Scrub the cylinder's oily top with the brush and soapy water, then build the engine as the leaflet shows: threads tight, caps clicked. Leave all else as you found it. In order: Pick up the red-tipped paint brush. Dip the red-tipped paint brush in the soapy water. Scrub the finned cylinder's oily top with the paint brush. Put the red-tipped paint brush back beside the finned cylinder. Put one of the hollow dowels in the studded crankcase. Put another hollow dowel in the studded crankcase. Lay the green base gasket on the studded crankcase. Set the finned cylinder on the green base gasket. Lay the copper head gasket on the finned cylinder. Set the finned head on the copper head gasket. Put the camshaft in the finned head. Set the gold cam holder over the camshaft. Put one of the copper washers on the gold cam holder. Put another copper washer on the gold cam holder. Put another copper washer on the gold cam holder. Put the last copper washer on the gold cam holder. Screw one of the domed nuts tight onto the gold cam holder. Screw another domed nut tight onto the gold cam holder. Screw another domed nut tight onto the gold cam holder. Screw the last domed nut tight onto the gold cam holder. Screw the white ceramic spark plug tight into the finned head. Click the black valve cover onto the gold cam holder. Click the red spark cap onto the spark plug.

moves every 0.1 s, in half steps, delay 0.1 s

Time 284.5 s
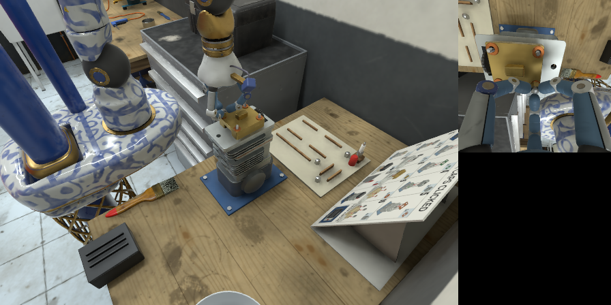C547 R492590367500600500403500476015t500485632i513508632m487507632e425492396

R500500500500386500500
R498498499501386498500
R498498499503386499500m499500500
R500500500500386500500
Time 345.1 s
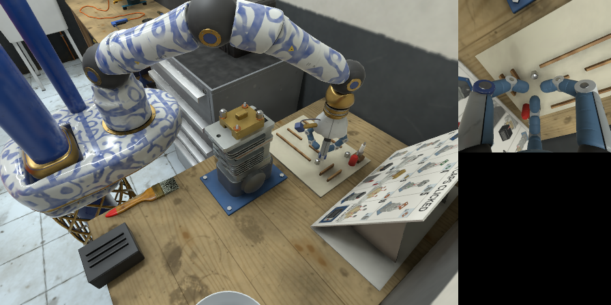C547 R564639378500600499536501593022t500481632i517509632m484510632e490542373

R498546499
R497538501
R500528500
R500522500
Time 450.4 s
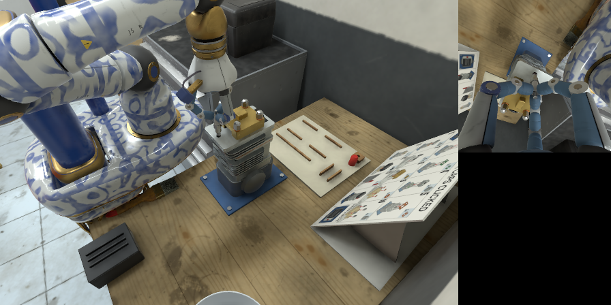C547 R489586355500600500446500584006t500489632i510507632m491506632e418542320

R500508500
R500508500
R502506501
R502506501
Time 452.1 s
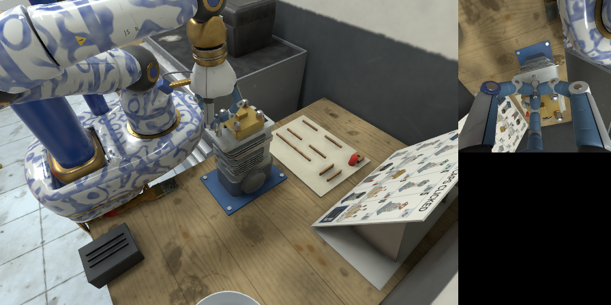C547 R489589355501600500532500595006t500490632i510507632m491506632e415538322

R500498500501616503500e503504497
R500500500499616502500e499496502
R500500500499616502500e500498500
R500498500500616500500e501502498
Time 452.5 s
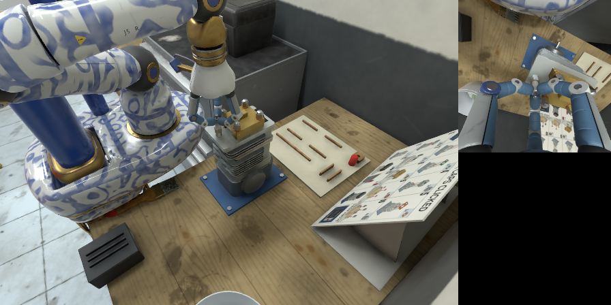C547 R489589355500600499594500535006t500490632i510507632m491506632e415538322

R500500500500616500500e497498501
R500500500502616501500e502502501
R502500501501616503500e503502499
R502500501499616502500e502496501
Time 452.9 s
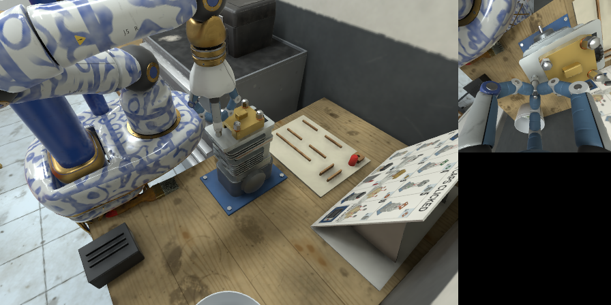C547 R489589355500600500586500450006t500489632i510507632m491506632e415538322

R502500501500618500500e499496502
R502500501500618500500e497498501
R502500501502616501500t499507495m510496493e501498503
R502498501502616501500e503504497
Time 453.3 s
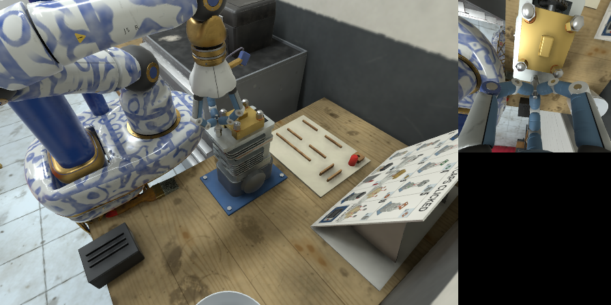C547 R489589355500600499515499401006t500489632i510507632m491506632e415537323

R502500501499616502500e503498499
R502500501499608502500e501494503
R503498499500568500500e499498502
R501498498
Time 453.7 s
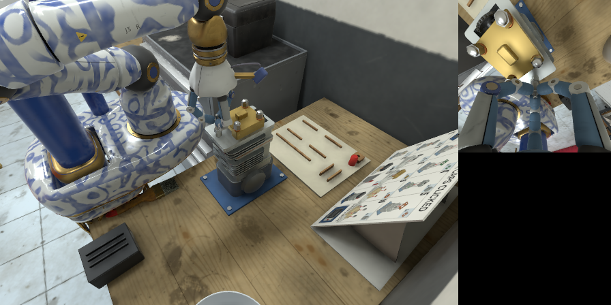C547 R489589356500600499439499421006t500490632i510507632m491506632e415537323

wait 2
Rt500503498i495497497m505498497
R500500500500496500500t500501500i499500500m501500500
R500500500500488500500t500499500i501500500m499500500
R501500498500474500500t500498500i501501500m499501500
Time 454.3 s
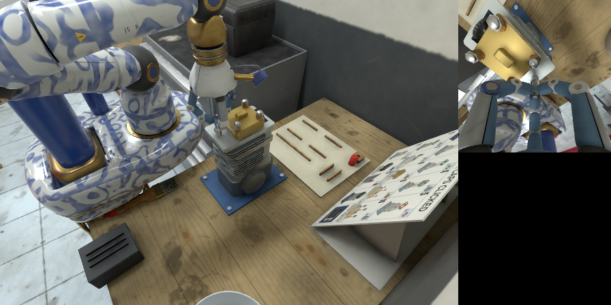C547 R489589356500600499436500423007t500489632i510507633m491506632e415537323

R501500498500440500500t500498499i502501499m498501499e520540476
R500500500500406500500t500497499i502501499m498502499
R500500500500392500500i502501500m498502500e522540476
R500500500500388500500t500498500e507512492
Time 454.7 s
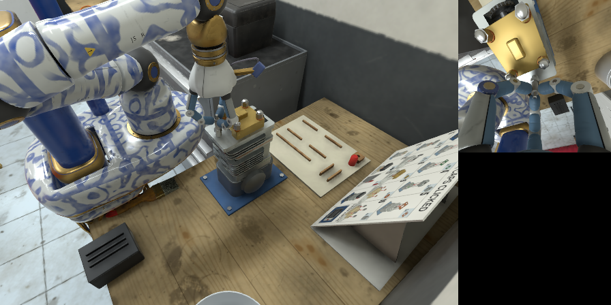C547 R489589355500600499475500403012t500486632i512508632m488507632e419545318

R500500500500388500500t500499501m498501501e500500500
R500500500500388500500t500499501i501500500e499498502
R500498500501390498500e500502500
R500498500501390498500e501504498
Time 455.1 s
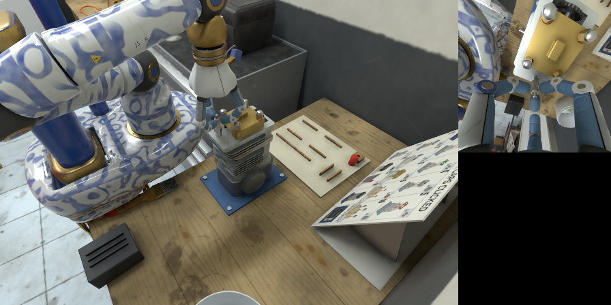C547 R489589355500600499557500418016t500484632i513509632m486509632e420546317

R501500498500388500500e503500499
R503500499498388499500e503500499
R502500501499388497500e500500500
R499500502500388500500e497496501
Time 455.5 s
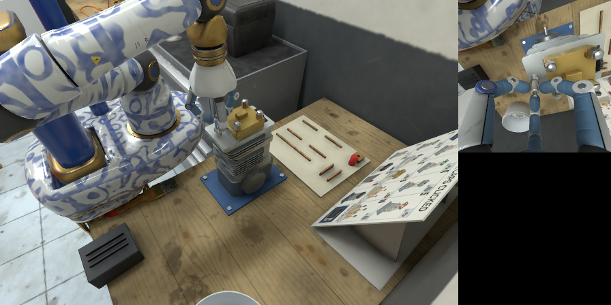C547 R489589355500600499599500488017t500484632i514509632m486509633e420547317

R500500500500390500500e499496502
R502500501500390500500e500498500
R500498500501388498500e500502500
R500498500501388498500e501504498
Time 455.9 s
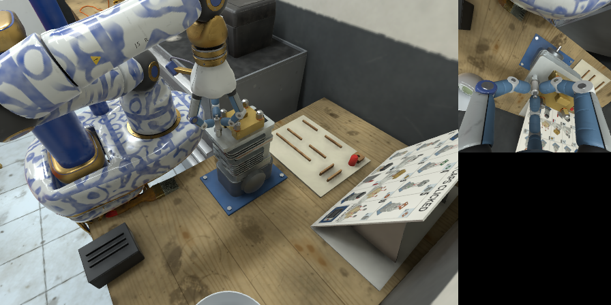C547 R489589355500600500575500566017t500484632i514509632m486509633e420547317

R500500500498388499500e503502499
R502500501498388499500e504500500
R502500501501390498500e502498501
R500500500501390498500e497496501
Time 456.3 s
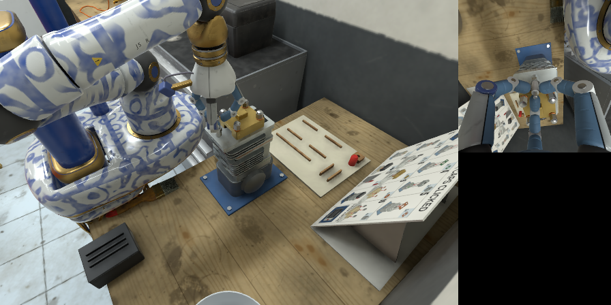C547 R489589355500600500499500600017t500484632i514509632m486509633e420547317

R499500502498388499500e499494502
R499500502498388499500e502498501
R500498500501388498500e500502500
R500498500501388498500e504510495
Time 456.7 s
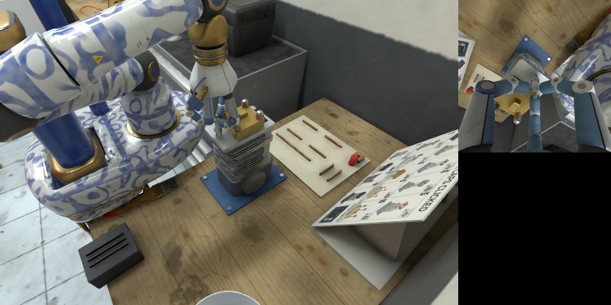C547 R489589355500600500424500566017t500484632i514509632m486509633e421547317

R500500500501390498500e506510496
R500500500500398500500
R500500500498436499500e515524489
R500500500500476500500
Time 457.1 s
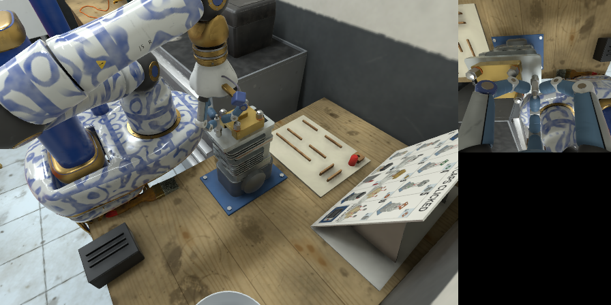C547 R489589355500600500401500489017t500484632i514509632m486509633e423550315

R497500501500496500500
hold
R500500500500502500500t500503500i498498500m502498500
Rt500505500i496497500m504497500
